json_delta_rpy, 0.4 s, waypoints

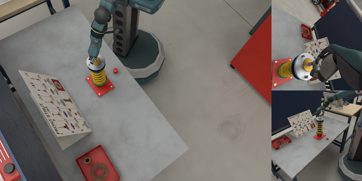R -2 -628 313, -20 -3 -98, 17 -99 -1, 6, tips 18 31 106, 18 61 108, 6 45 64. Base. Camera 398 -1130 1372, -11 37 -92, 91 41 6

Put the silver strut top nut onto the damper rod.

{"arm": {"position": {"x": 1.3, "y": 1.0, "z": -2.1}, "rotation": {"roll": -0.2, "pitch": 0.0, "yaw": 0.0}, "grip": 0.00, "thumb": {"thumb_x": 0.0, "thumb_y": 6.6, "thumb_z": -3.4}, "index": {"index_x": 1.2, "index_y": -9.0, "index_z": -4.6}, "middle": {"middle_x": 0.0, "middle_y": 0.0, "middle_z": -0.1}}}
